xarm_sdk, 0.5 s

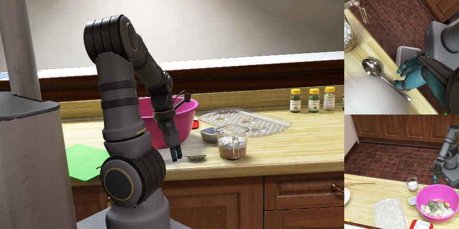R 360 189 44, 43 38 -82, -48 -67 -57, 18, tips 13 25 104, 20 55 105, 5 55 105. Camera -325 -519 414, 67 70 -25, 71 -70 -6
arm.set_servo_cartesian([359.8, 189.2, 44.1, -145.1, -6.0, -40.1])
arm.set_gripper_position(190)
arm.move_thumb(12.8, 24.7, 104.4)
arm.move_index(20.1, 55.2, 105.2)
arm.move_middle(5.4, 55.5, 104.9)

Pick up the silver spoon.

arm.set_servo_cartesian([379.8, 209.3, 16.7, -145.0, -6.0, -39.9])
arm.set_gripper_position(71)
arm.move_thumb(13.5, 34.0, 102.5)
arm.move_index(19.4, 49.9, 104.3)
arm.move_middle(5.2, 50.3, 104.0)
